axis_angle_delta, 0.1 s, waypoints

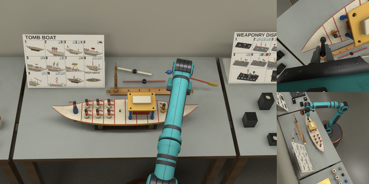R 396 -152 200, 0 -1 -100, 43 90 -1, 16. Camera -588 331 1696, 57 -17 -81, -22 -97 5

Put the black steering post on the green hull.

position: 0.0 -0.1 -1.2; rotation: 0.14 -0.13 0.98 0.2; gripper: 0.0
